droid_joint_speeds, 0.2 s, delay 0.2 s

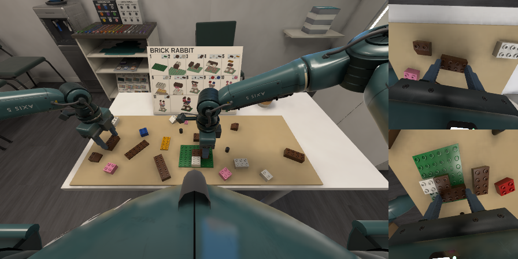R joints 101 17 -118 104 -85 64 -6, 398 -40 776, 0 0 -100, 100 -2 0, 57. L joints 97 63 -115 102 -91 71 -64, 440 338 770, 0 0 -100, 98 -20 0, 57. Torso joints 290. Base. Head 0 49. Camera 106 0 1215, 66 0 -75, 0 -100 0

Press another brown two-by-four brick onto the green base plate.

[0.00, 0.00, 0.00, -0.01, -0.01, 0.00, 0.00, 0.35, 0.00, 0.00, 0.00, 0.00, 0.00, 0.00, 0.00, 0.57, 0.001, 0.000, 0.000, 0.00, 0.00, 0.00]
